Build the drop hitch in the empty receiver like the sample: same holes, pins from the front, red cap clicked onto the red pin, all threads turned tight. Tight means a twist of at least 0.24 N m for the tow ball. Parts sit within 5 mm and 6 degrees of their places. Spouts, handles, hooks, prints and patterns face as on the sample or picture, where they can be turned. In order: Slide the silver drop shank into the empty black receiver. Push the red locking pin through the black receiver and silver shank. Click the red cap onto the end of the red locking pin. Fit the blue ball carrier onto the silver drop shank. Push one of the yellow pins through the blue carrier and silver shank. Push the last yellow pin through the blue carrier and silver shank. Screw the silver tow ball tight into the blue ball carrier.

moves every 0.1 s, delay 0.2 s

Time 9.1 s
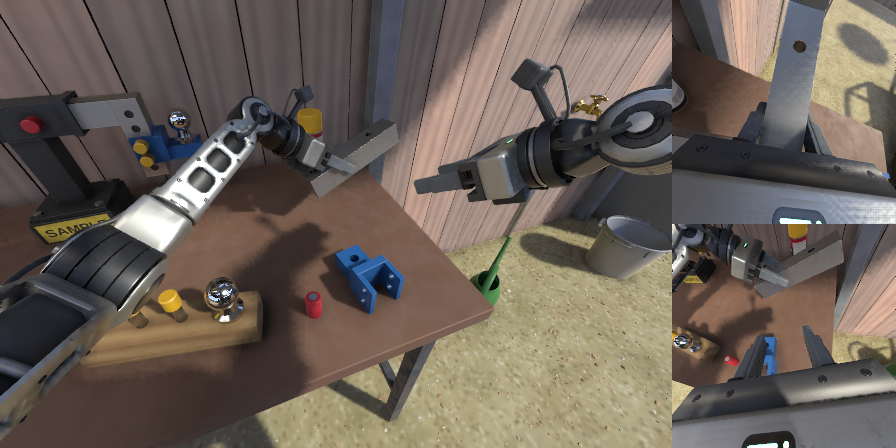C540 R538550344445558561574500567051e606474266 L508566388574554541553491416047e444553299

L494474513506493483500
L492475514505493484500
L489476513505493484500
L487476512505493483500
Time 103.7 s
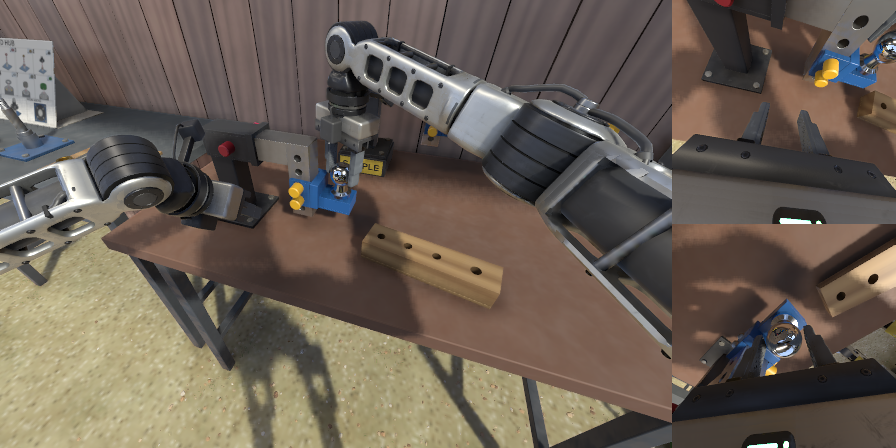C540 R505566372495600503575506434053e554526317 L462571353520572566596500470041e393546275

R500500500501467499500
R500500500500488500500
R500500500
hold
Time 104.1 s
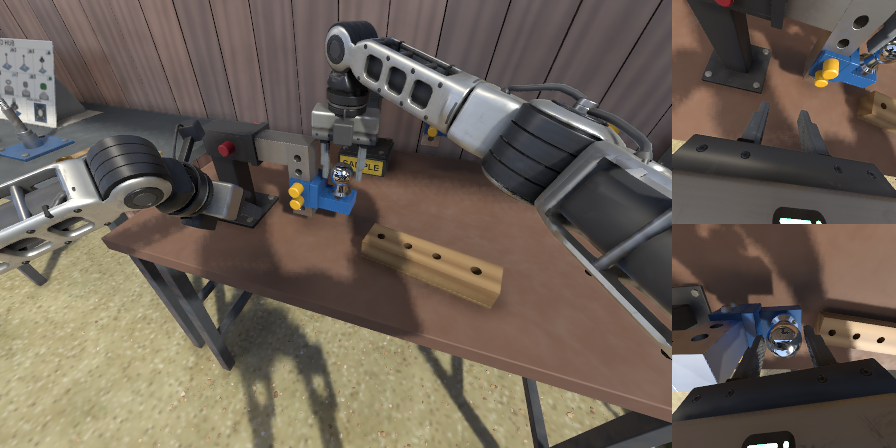C540 R505566372495600502599505488053e554526317 L462571353520572566596500470041e393546275

R500500500500500500493
R500500500500501500500
R500500500500503500493
R500500500500512500500
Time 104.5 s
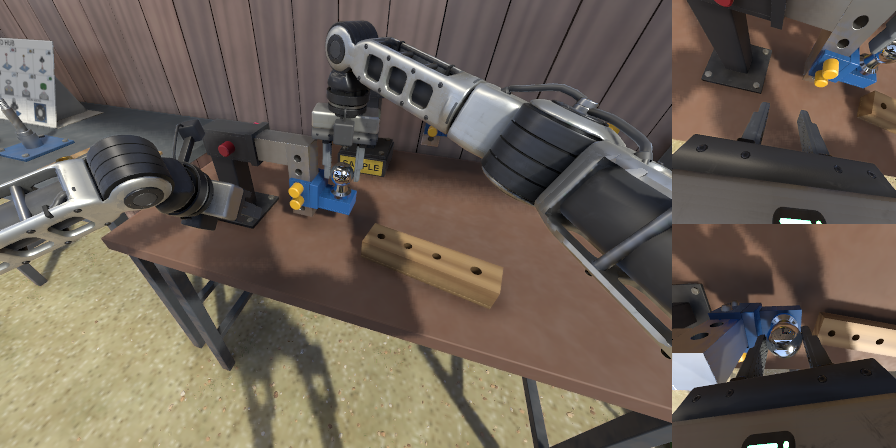C540 R505566372495600502599505489046e554526317 L462571353520572566596500470041e393546275

R500500500499524500493e500497500
R500500500498538501500
R500500500497550501500
R500500500497555502500
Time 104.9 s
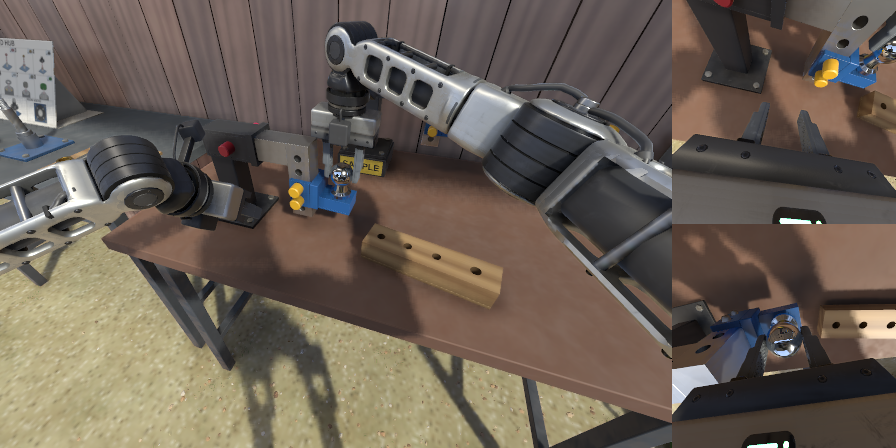C540 R505566372495600502593505464046e554526317 L462572353520572566596500470041e393546275

R500500500497556502500
R500500500497556502500e500500500 Le500501500
R500500500498556502500
R500500500498556501500
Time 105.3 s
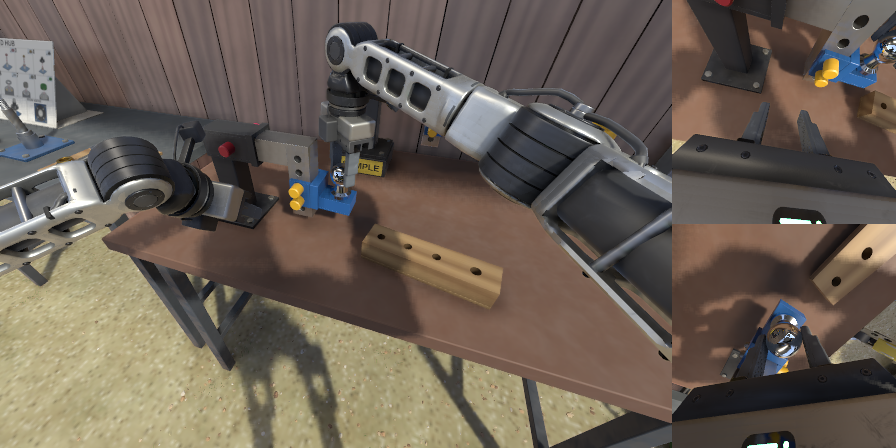C540 R505566372495600502538504407046e553527317 L462572353520572566596500470041e393546275

R500500500498556501500
R500500501498556502500
R500500501498556502500e500501501
R500500501498556501500
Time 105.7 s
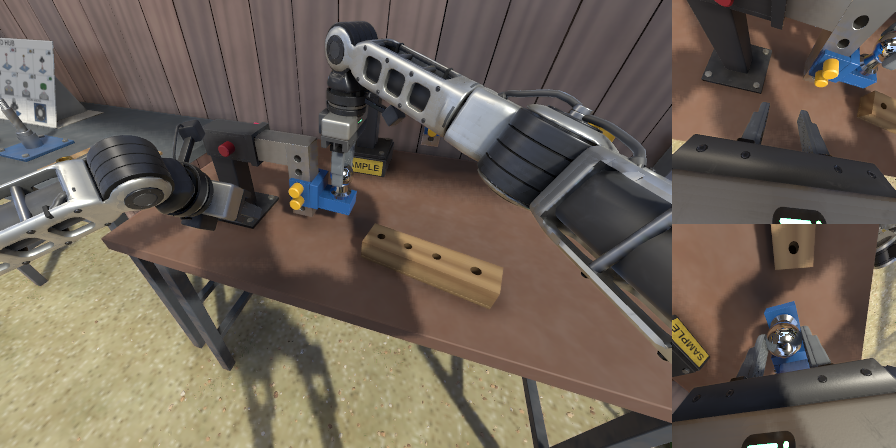C540 R505566372495600502457499410046e553527317 L462571353520572566596500470041e393546275

R500500500498556501500
R500500500498556501500e501501501
R500500500497556501500
R500500500497556501500
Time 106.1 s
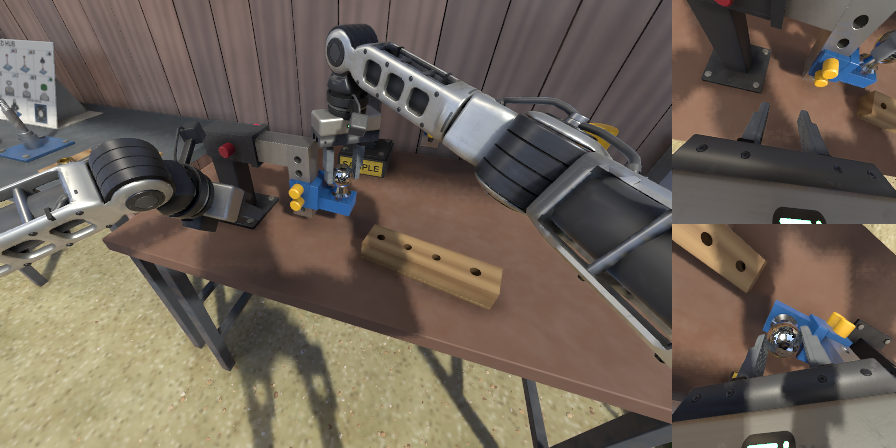C540 R505567372495600502404496471046e553529317 L462572353520572566596500470041e393547275

R500500500497556502500
R500500500498556502500
R500500500498556502500e500501500 Le500501500
R500500500498556502500
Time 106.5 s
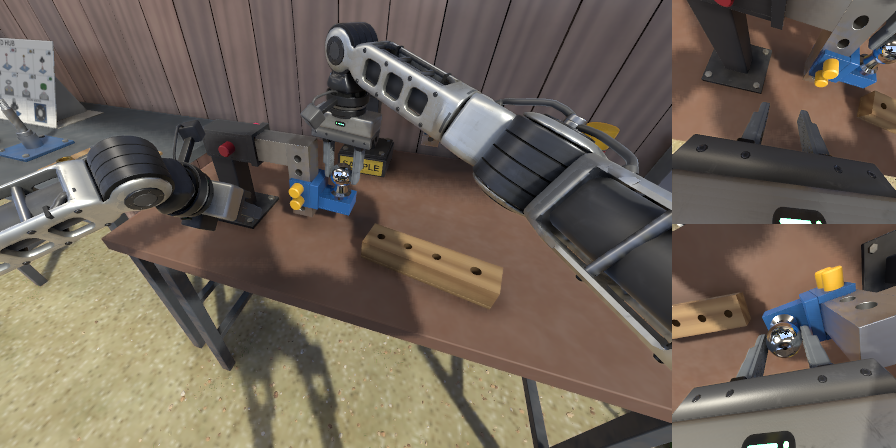C540 R505566372495600502414495551046e553529317 L462571353520572566596500470041e393546275

R500500500498556502500
R500500500498557502500
R500500501498557502500e500503500
R500500501498556502500
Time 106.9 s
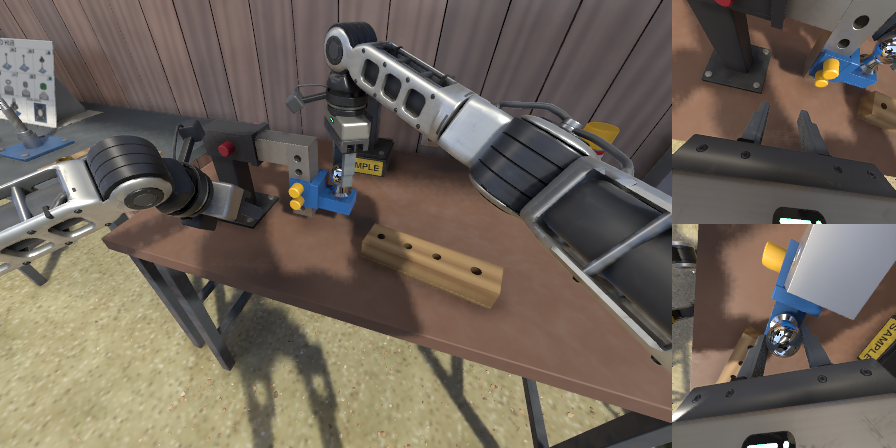C540 R505566372496600502480497598046e552530317 L462571353520572566596500470041e393547275

R500500501499552501500
R500500500499533501500
hold
R500500500501502500500
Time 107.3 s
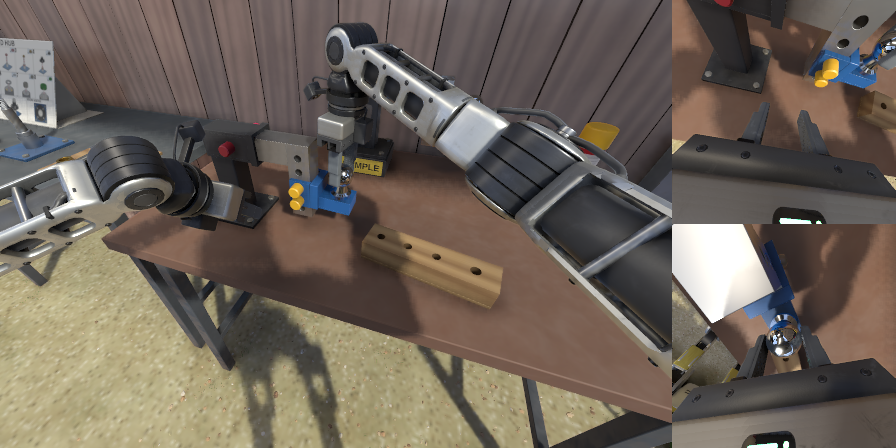C540 R505566372495600502555502584046e551531317 L462571353520572566596500470041e393547275

hold
hold
R500500500501488499510
R500500500502474499508
R500500500503460499500e504495501
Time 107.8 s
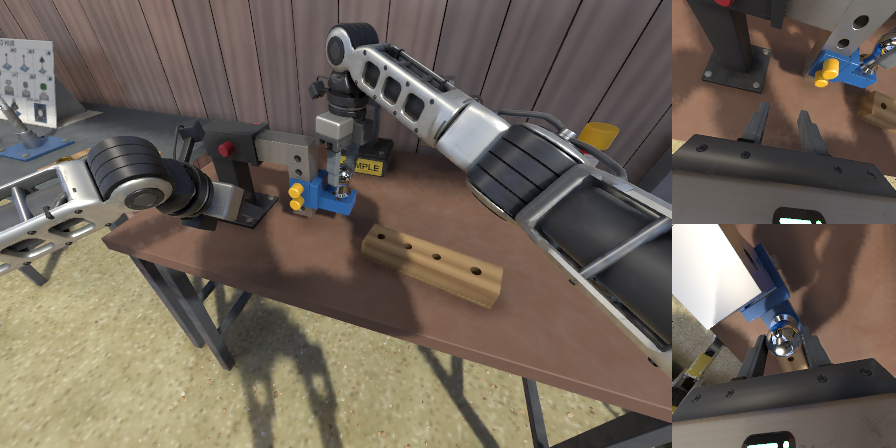C540 R505566372494600502558502581046e551532317 L462572353520572566596500470041e393547275

R500500501503450498500
R500500501503446498500
R500501500503445499500
R501500500503444499500
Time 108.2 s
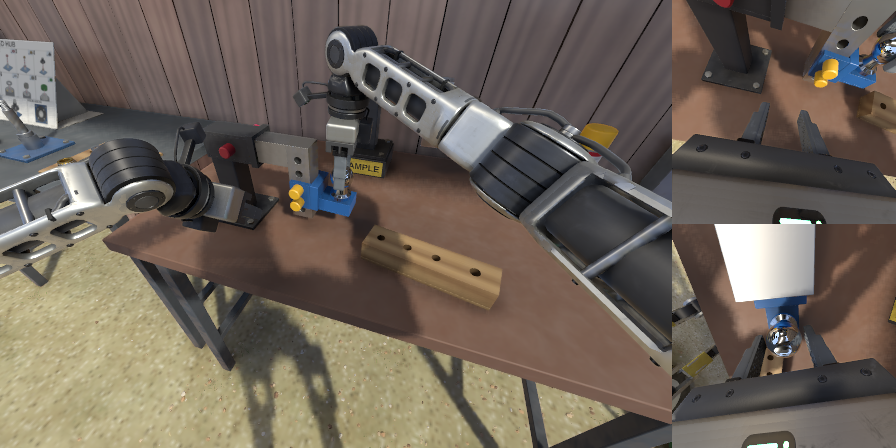C540 R505567372495600502507498600054e552531317 L462572353520572566595500470041e393547275

R500499500503444498500
R499499500503444498500
R499500500502444499500
R501500500502444499500e502495501
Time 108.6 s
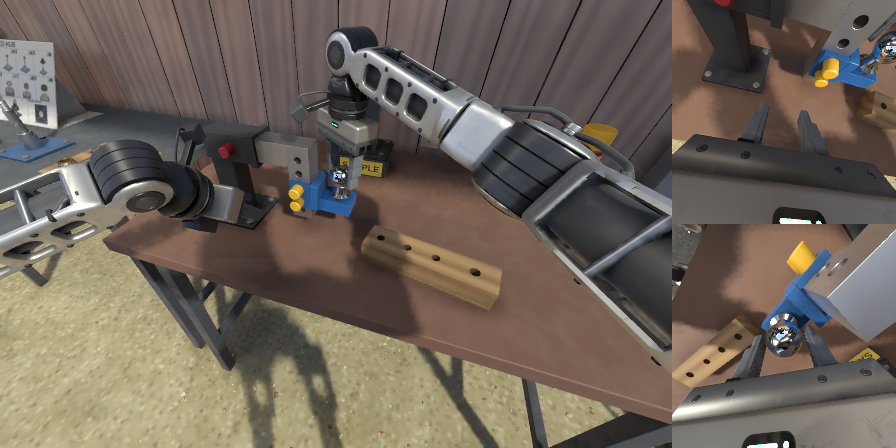C540 R505567372495600503432495573054e553530317 L462572353520572566596500470041e393547275

R500500500503444498500
R500500500503444498500
R499500500503444499500
R500500500503444499500
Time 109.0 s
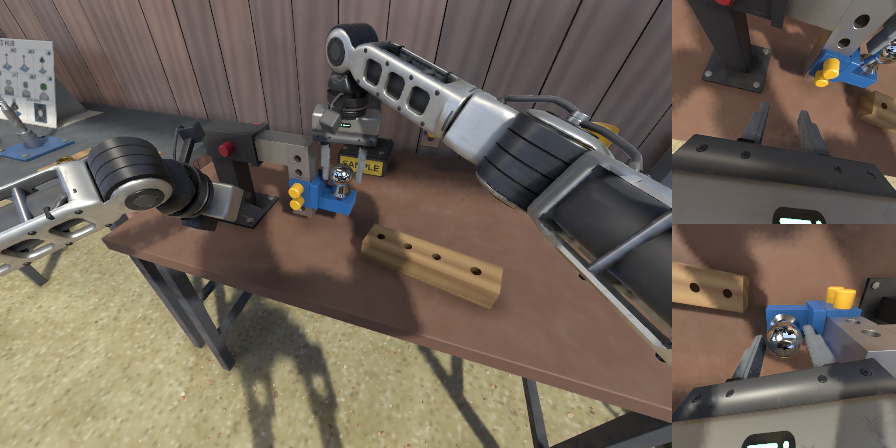C540 R505566372495600502400495498054e553528317 L462572353520572566596500470041e393547275

R501500500503444498500
R500500500503444498500e501495500 Le500500500
R500500500503444498500
R500500500503444498500
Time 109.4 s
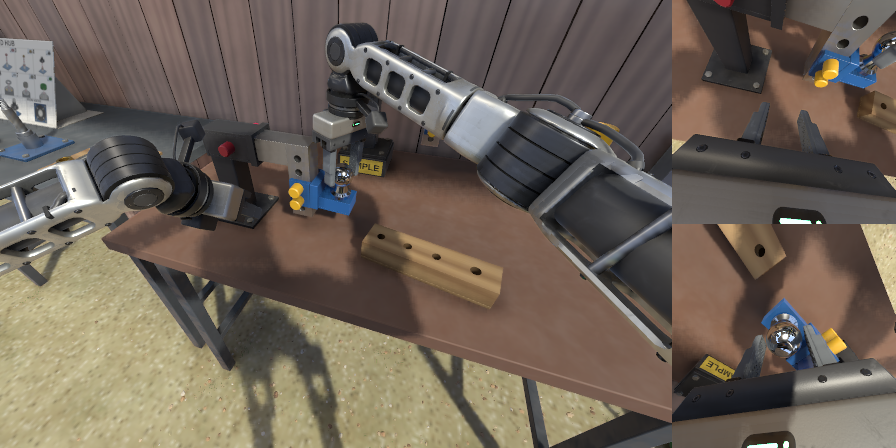C540 R505566372495600503434499425054e553528317 L462571353520572566596500470041e393547275

R500500500502444499500
R500500500502444499500
R500500500503444498500
R500500500503444498500
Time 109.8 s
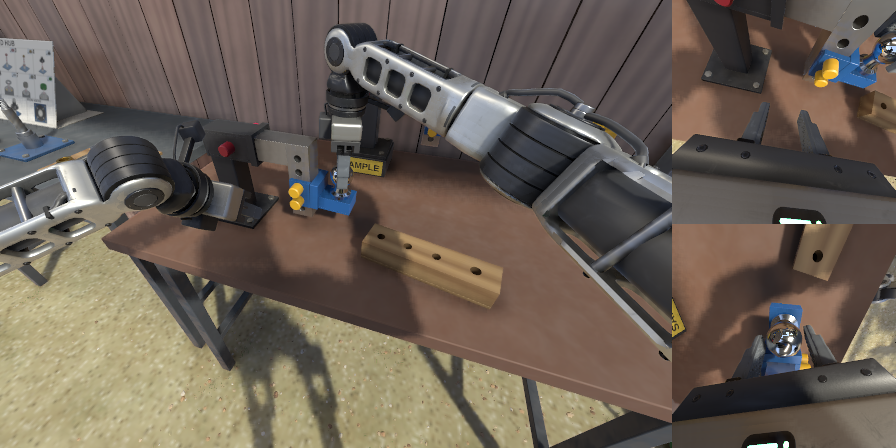C540 R505566372495600502512503401054e554527317 L462571353520572566596500470041e393547275

R500500500503444499500e502497500
R500500500503444499500
R501500500503448499500
R500500500502467499500
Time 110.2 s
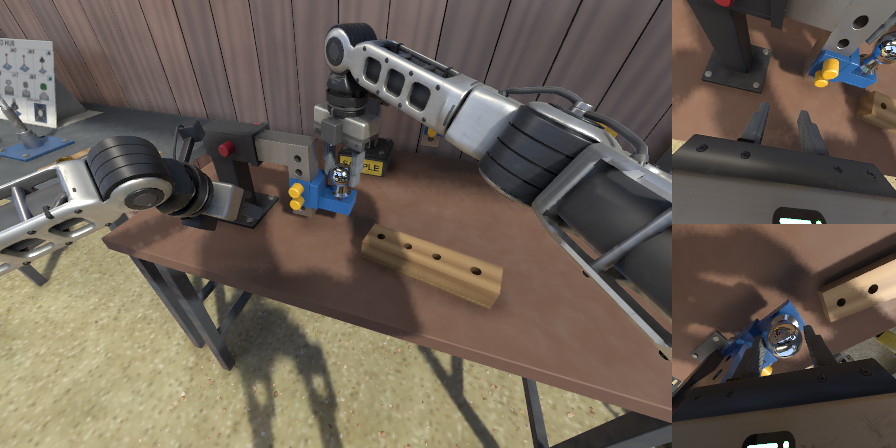C540 R505566372495600502581505442054e554526317 L462571353520572566596500470041e393547275

hold
R499500500500498500500
hold
hold
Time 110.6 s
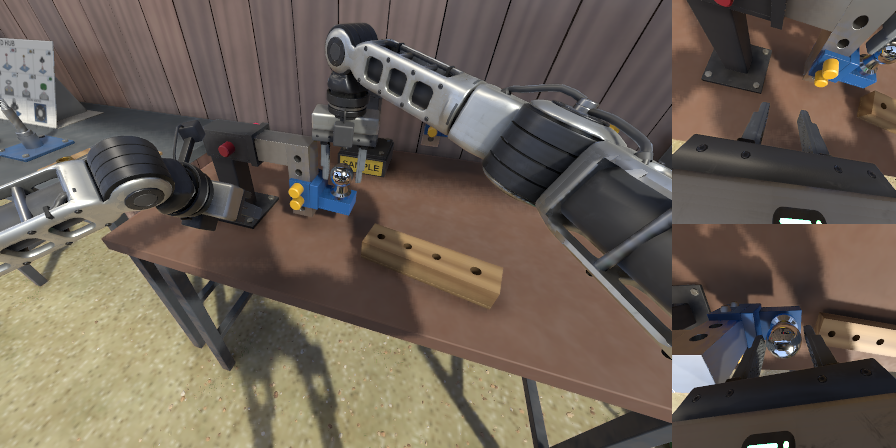C540 R505566372495600503599505488054e554526317 L462571353520572566596500470041e393547275

R500500500500501500493
R500500500500503500500
R500500500499512500493
R500500500499524501500
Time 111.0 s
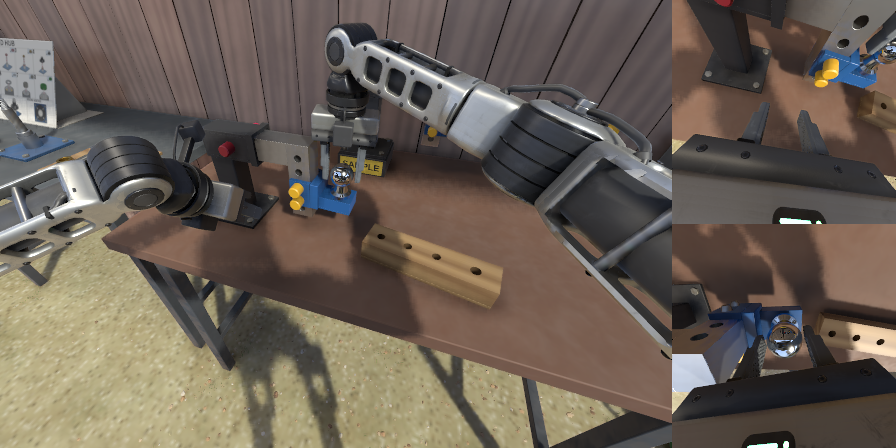C540 R505566372495600502599505488047e554526317 L462571353520572566596500470041e393547275

R500500500498538501493
R500500500498550501500e500499500
R500500500498555502500
R499500500497556502500
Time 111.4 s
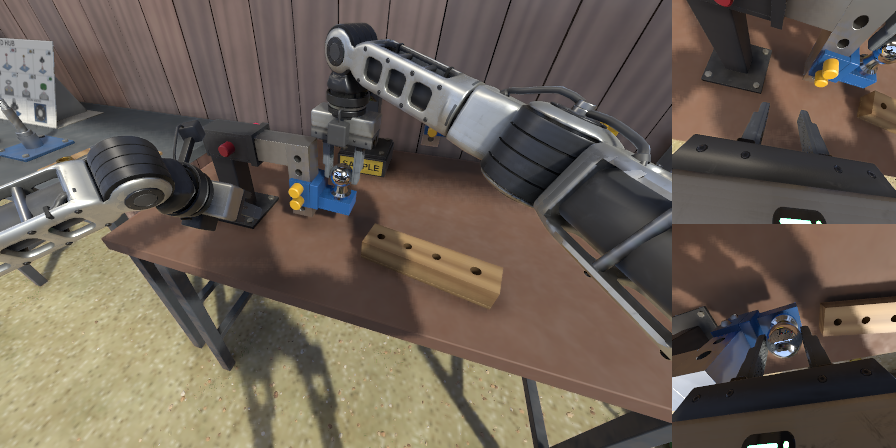C540 R505566372495600502589505456046e554526317 L462572353520572566596500470041e393547275

R499500500497556502500
R499500500498556502500
R499500500498556502500e502500500
R499500501498556502500
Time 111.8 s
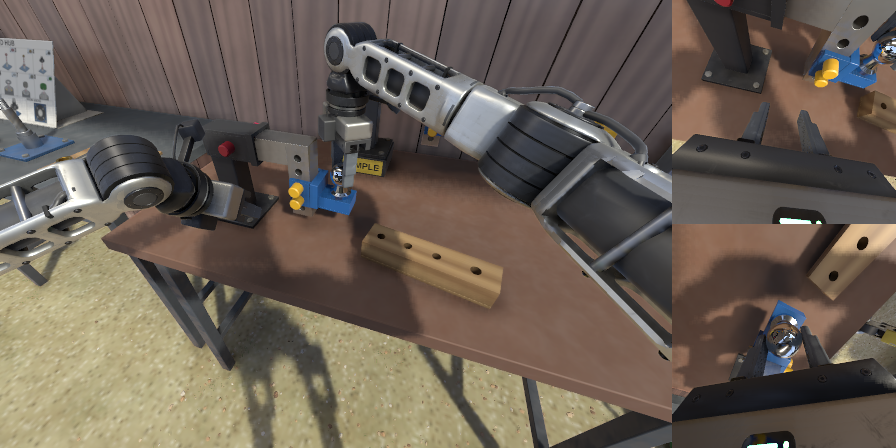C540 R505566372496600502528503404046e553526317 L462571353520572566596500470041e393546275

R499500501498556502500
R500500501498556501500
R500500501498557501500
R500501501498559501500e501501501
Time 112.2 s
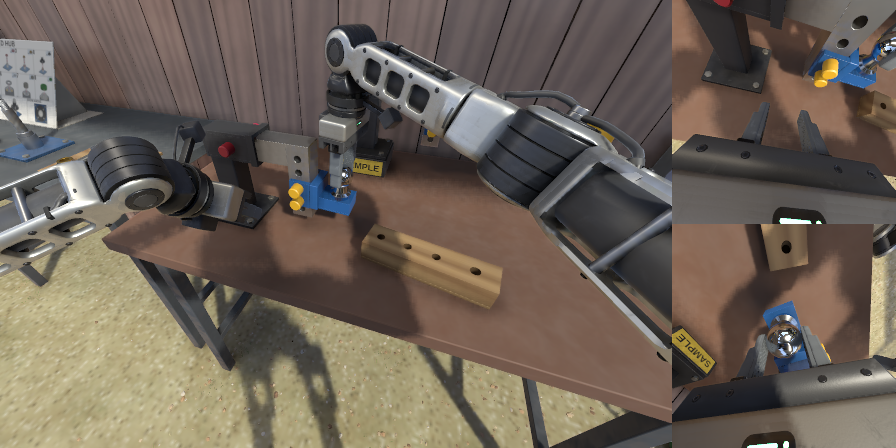C540 R505567372495600501448499414046e553527317 L462572353520572566596500470041e393547275

R501501501497559502500
R501501501497559502500
R501501501497560501500
R501501501497560501500
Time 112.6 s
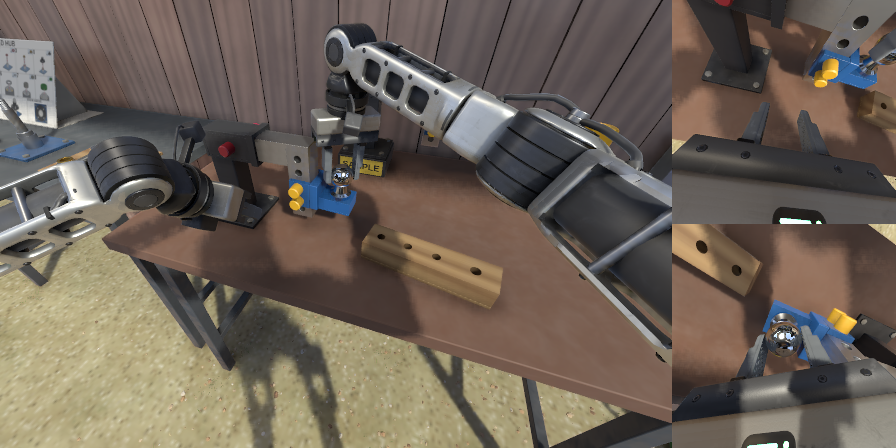C540 R505567372495600502403495478046e553528317 L462572353520572566596500470041e393547275

R500501500497559502500e500502501
R500501500497559502500
R499501501497559502500
R499501501498559502500
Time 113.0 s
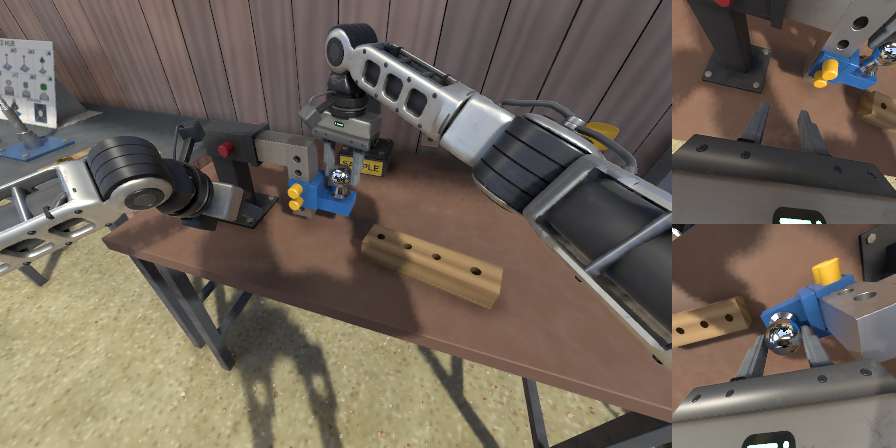C540 R505566372495600502419495558046e553529317 L462571353520572566596500470041e393546275

R498501501498559502500e500503500
R498501502498560502500
R498501502498560502500
R499501502498556501500
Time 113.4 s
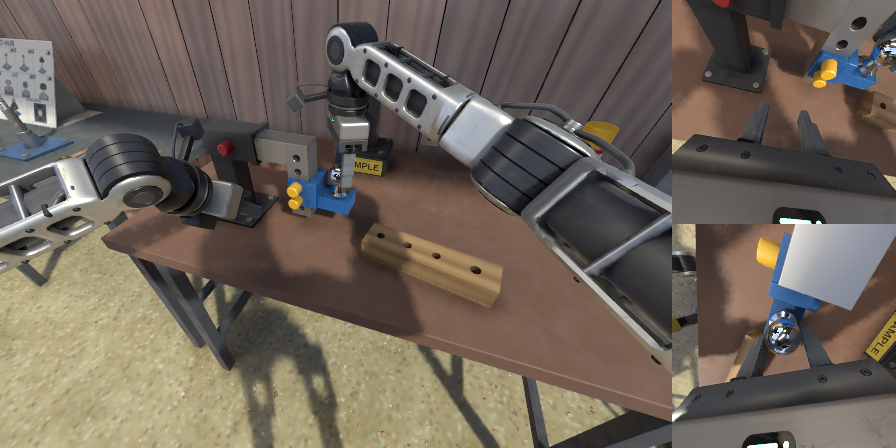C540 R505566372495600502488498599046e552530317 L462571353520572566596500470041e393546275

R500500502499536501500
R501500502e501498501
R501500502500505500500e501497500
R501500502500504500500e500498500
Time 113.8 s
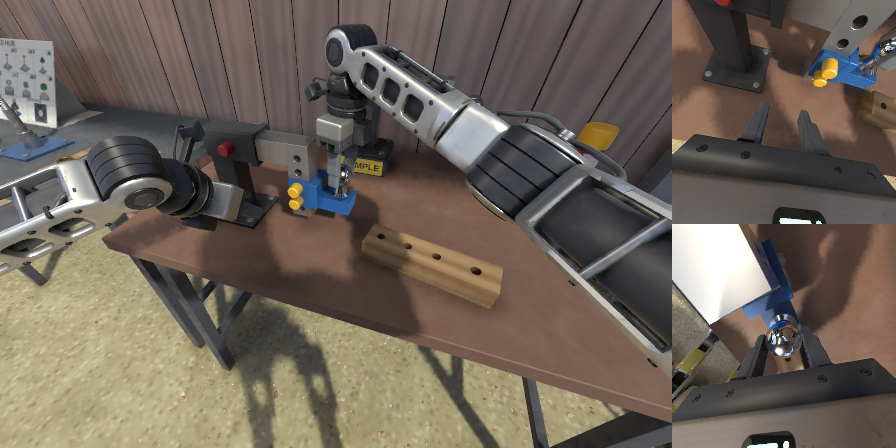C540 R505567372495600502554501584046e552532317 L462571353520572566596500470041e393547275

hold
hold
R501500502500503500515
hold
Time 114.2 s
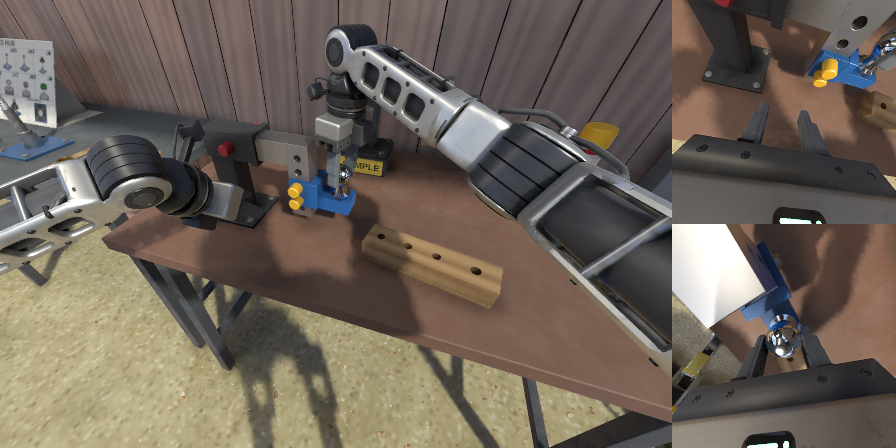C540 R505567372495600502557501582046e552531317 L462571353520572566596500470041e393546275

hold
hold
hold
hold
R500496500501500500500
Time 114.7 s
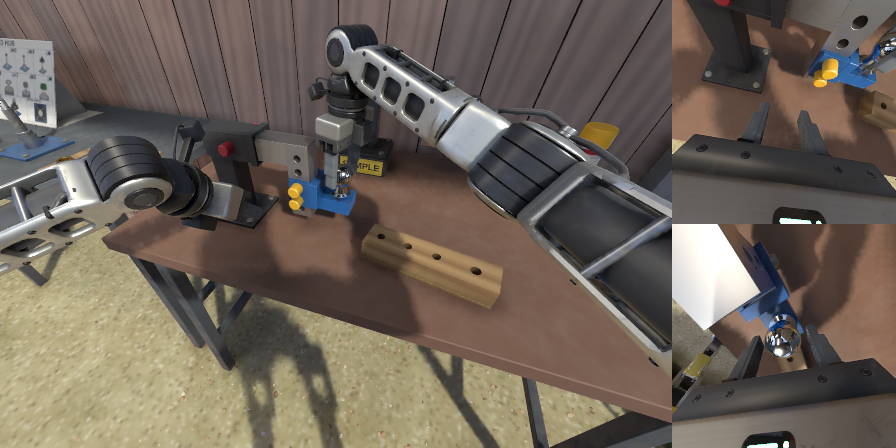C540 R505567372495600502558501582061e552531317 L462571353520572566596500470041e393546275

R502478500
R505461502502499499500
R510460509507496496500
R516471517511492494500
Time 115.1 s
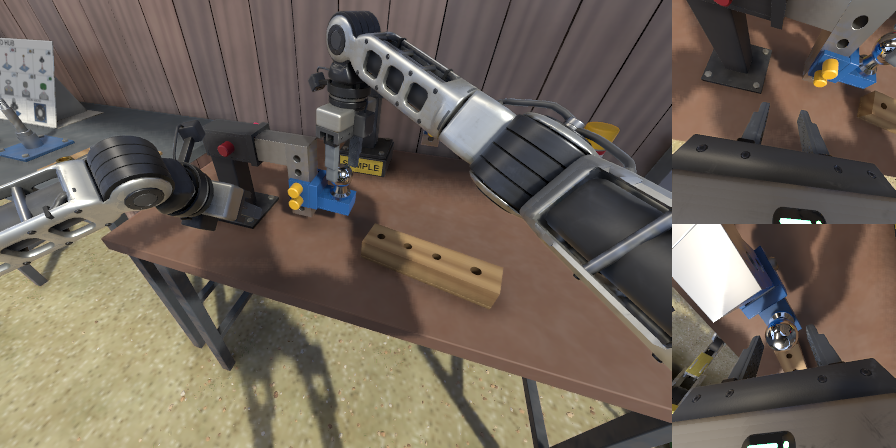C540 R506560373495600503558500581061e552529317 L462571353520572566596500470041e393547275

R519481520513490494500
R520487518514490495500
R520495513513489496500
R520502508511487498500e536511499
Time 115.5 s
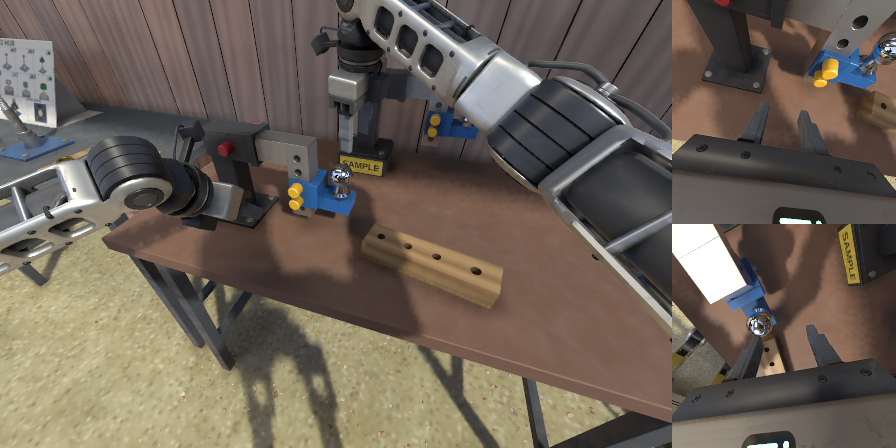C540 R512549379501598519548482586061e554522317 L462571353520572566596500470041e393547275

R520511498506485500500e540516497
R519516487501485501500e538517496
R515516480494486501500
R511512477488489500500
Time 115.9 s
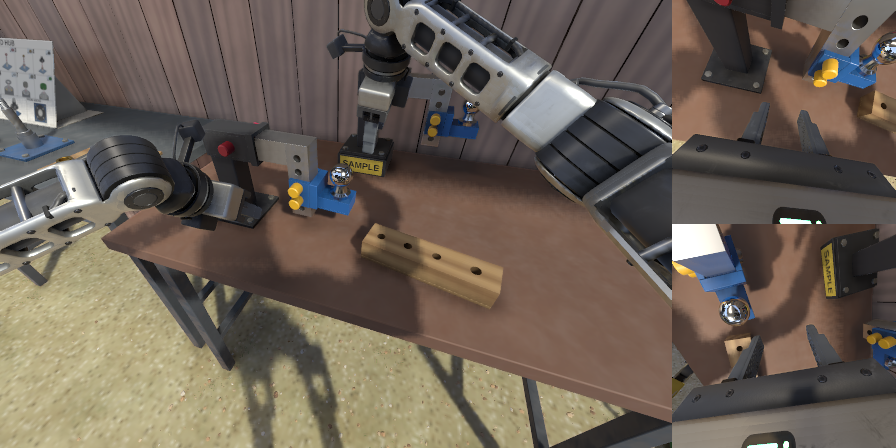C540 R521551381497595532529470591061e568526317 L462571353520572566596500470041e393546275

R507507476484491499500
R505504478483493499500e497495501
R502501483487495499500e498492501
R502500489491497499500e498492501
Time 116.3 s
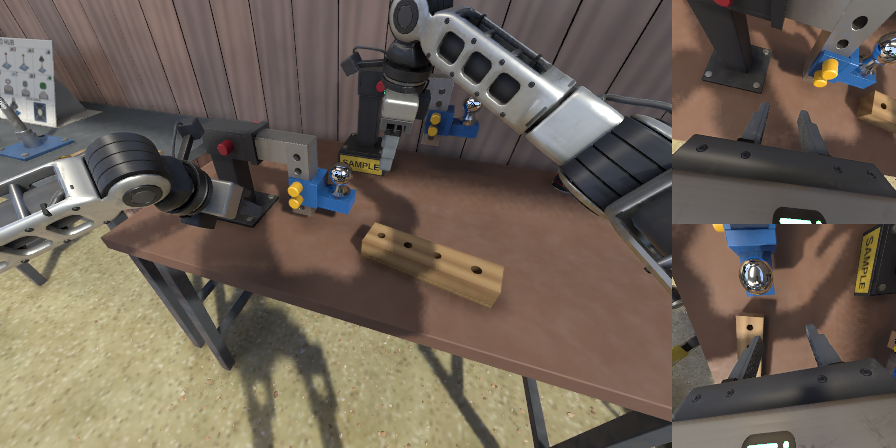C540 R526555371494599514514487598061e575529316 L462571353520572566596500470041e393546275

R501500494
hold
hold
hold
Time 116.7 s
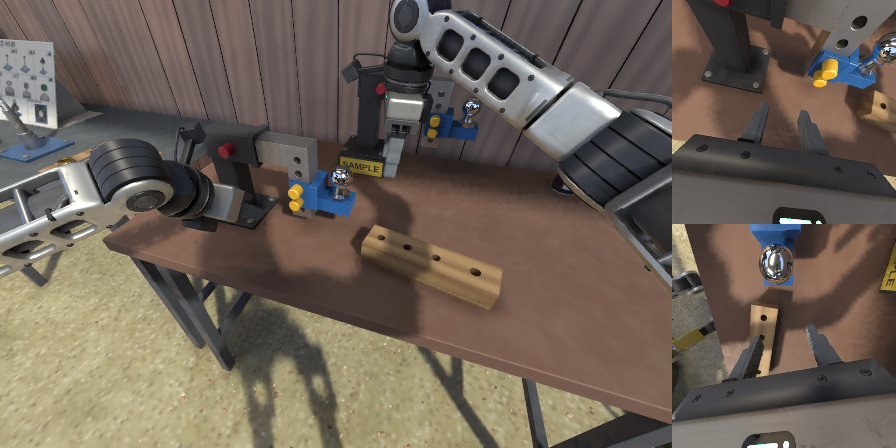C540 R526556367495600503510498599061e575528316 L462572353520572566595500470041e393547275

hold
hold
hold
hold
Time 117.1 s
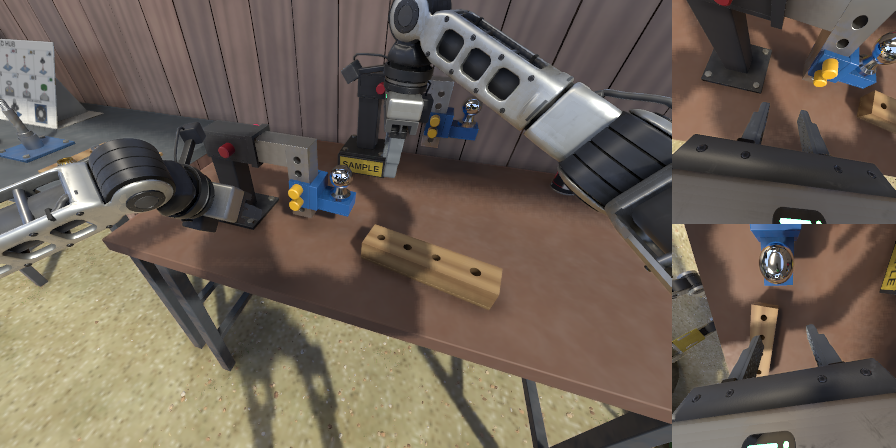C540 R526556367495600503510498599061e575528316 L462572353520572566596500470041e393547275

hold
hold
hold
hold
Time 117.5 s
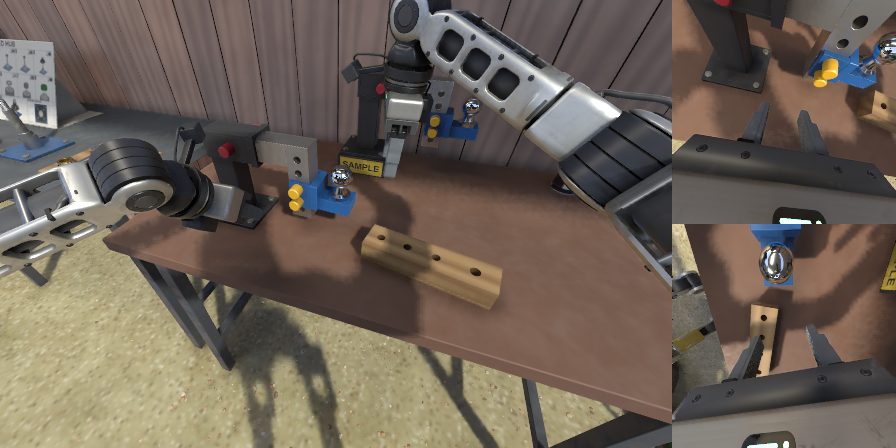C540 R526556367495600503510498599061e575528316 L462572353520572566596500470041e393547275

done
